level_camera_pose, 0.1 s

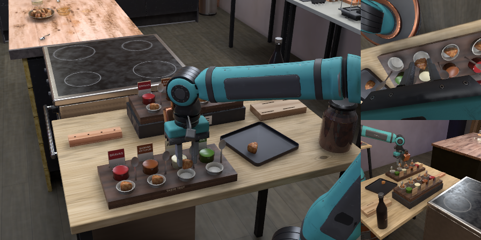R 15 692 985, 1 100 0, -95 1 -32, 31. Camera 1587, 0 50 87, 100 0 0
R504673496501600500405501468031

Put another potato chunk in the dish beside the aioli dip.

R504674496500600500405500468031
